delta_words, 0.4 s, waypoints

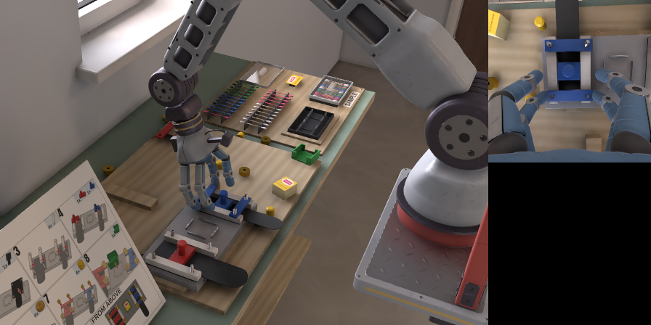R -14 837 1120, 34 93 -15, -41 0 -91, 76, tips 18 -46 147, 18 45 147, -18 42 147, -18 -42 147. Camera 899, 4 56 83, 100 -6 0

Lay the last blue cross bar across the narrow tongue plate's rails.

R up 1 tipaway 0 open 15t500493500i500508500m500500501r500500501
